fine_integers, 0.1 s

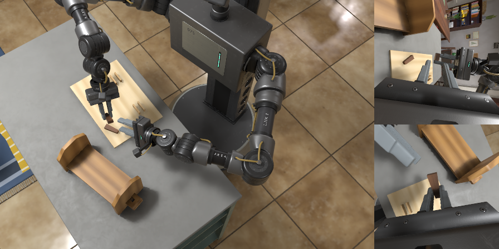R 553 -123 155, 31 35 -88, 90 -40 16, 15. L 552 -39 180, 19 -94 -30, -31 -34 89, 30. Base. Camera 918 568 1544, -34 -28 -90, -65 76 1
55262,-12268,15549,-24329,-16399,-7122,1543,55157,-3867,17962,18834,-1773,3996,2993,0,0,0

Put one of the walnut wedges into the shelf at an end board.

55275,-12306,15538,-24327,-16391,-7121,0,55628,-6062,17454,18920,-1768,3961,2993,1,0,-3
